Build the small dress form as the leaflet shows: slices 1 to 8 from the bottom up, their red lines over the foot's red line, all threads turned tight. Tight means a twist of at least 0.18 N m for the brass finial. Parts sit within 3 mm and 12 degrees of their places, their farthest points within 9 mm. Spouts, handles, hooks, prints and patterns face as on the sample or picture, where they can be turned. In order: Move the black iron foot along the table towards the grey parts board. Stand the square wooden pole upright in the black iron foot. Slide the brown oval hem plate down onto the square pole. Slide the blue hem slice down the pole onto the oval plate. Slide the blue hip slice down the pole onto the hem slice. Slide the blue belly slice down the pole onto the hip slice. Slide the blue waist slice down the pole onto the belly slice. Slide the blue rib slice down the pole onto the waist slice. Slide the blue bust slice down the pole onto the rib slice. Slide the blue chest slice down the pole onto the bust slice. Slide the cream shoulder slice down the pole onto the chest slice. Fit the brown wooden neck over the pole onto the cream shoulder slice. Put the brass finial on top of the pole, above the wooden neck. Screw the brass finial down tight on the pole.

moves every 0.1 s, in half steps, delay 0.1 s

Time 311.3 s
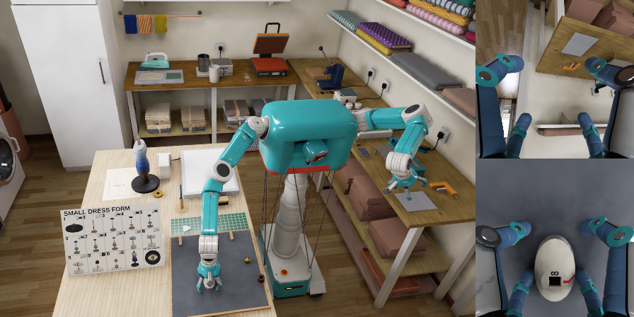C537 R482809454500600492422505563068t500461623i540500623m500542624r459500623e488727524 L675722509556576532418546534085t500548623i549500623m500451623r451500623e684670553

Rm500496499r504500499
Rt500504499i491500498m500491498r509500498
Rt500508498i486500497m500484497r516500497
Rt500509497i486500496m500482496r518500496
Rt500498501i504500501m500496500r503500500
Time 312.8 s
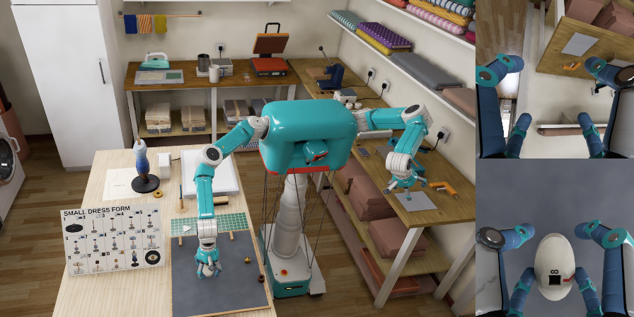C537 R480789462501600492411505545063t500463623i537500623m500540624r460500624e474708533 L675722509556576532418546534085t500548623i549500623m500451623r451500623e684670553

R483430596502428499500m500488498
R482430598502428499500m500488498r512500498
R481430601502428499500m500487498r513500498
R478430605500426500500
R475432606502426499500m500486497r514500497
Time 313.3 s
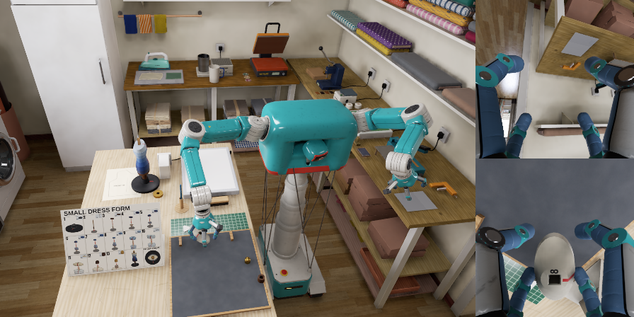C537 R475771488506600495402505480063t500463623i537500623m500540624r460500624e457696558 L675722509556576533418546534085t500548623i549500623m500451623r451500623e684670553

R472432605502428499500r515500497
R469434603502428499500m500485497
R460434600502428499500r516500497
R452436596502428499500r517500497
R443440591500428500500m500484496r517500496
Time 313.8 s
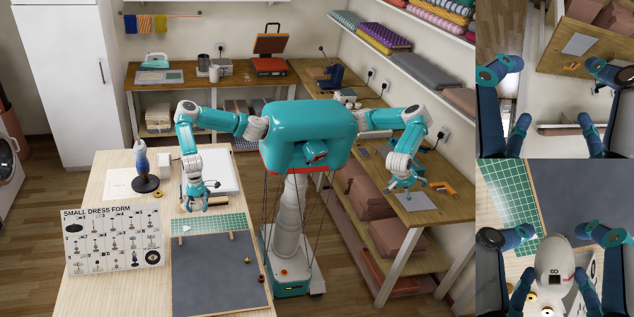C537 R465754515508600501436506424063t500463623i537500623m500540624r460500624e451690585 L675722509556576532418546534085t500548623i549500623m500451623r451500623e684670553

R434442587501426502500r517500496e497502584
R427444581501426502500m500483496r518500496
R420446578502426499500r518500495 L501498502
R415448576502426499500m500482496r519500495
R413448572501426502500
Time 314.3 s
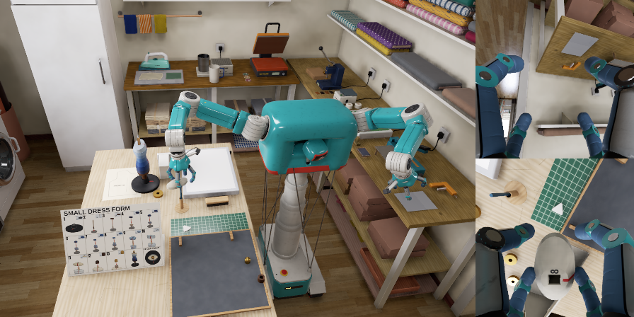C537 R445739537506600506498506400063t500463623i537500623m500540623r461500623e451690605 L675722509556576532418546534085t500548623i549500623m500451623r451500623e684670553

R411448569501426502500m500481496r519500495
R410448567500426500500m500481495r520500495
R410448565500428500500m500480495r520500494e512478521
R414450561501430502500e513472512
R422452554501436502500m500479495r521500494e510474502
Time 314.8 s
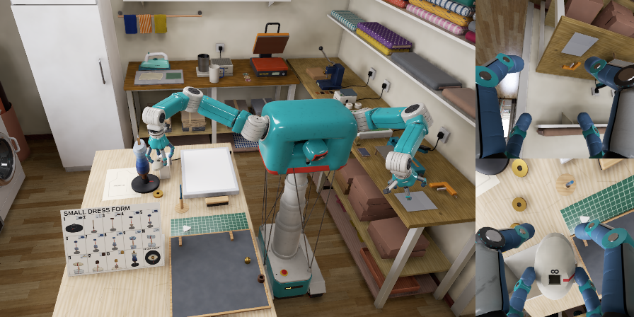C537 R421726554502600509559506419063t500463623i537500623m500540623r461500623e453687612 L675722509556576532418546534085t500548623i549500623m500451623r451500623e684670553

R441464538499452503500m500479494e506482499
R462478523499470503500m500478494
R483488511500484500500r522500494
Rm500477494
R500498500r523500494
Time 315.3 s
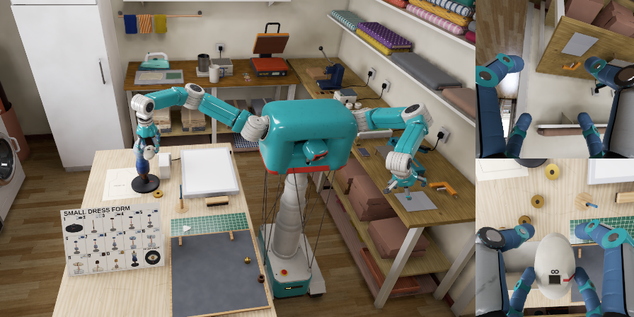C537 R412721560500600509577506437063t500463623i537500623m500539623r461500623e454685611 L675722509556576532418546534085t500548623i549500623m500451623r451500623e684670553

Rm500477494
Rm500476493r523500493
Rr524500493
Rm500475493
R500500500m500475492
Rr525500493
Rm500474492
